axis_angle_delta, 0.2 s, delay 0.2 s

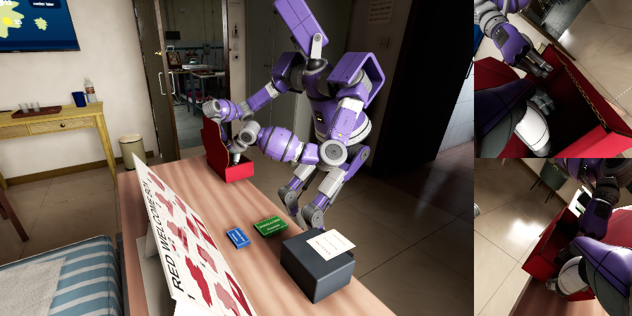R 516 -131 794, 11 -6 -99, 2 100 -5, 4, tips 17 45 123, 23 64 124, 7 64 124, -11 44 56. L 550 13 783, 30 2 -95, -7 100 0, 55, tips 15 -12 124, 24 -82 125, 6 -82 125, -10 -40 66. Base. Camera 907 816 1254, -41 -81 -43, -89 46 -2

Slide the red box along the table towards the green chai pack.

right position: 1.0 -3.8 -0.1; rotation: 0.18 0.51 -0.84 1.2; gripper: 0.0; thumb: 0.2 2.3 -1.1; index: -0.1 -0.9 -0.3; middle: -0.1 -0.9 -0.4; ring: 0.0 0.0 0.0
left position: 1.2 -3.8 -0.1; rotation: 0.08 -0.16 -0.98 1.0; gripper: 5.7; thumb: 0.0 0.1 0.0; index: 0.0 -0.2 0.0; middle: 0.0 0.0 0.0; ring: 0.0 0.0 0.0
base: 0.0 0.0 0.0
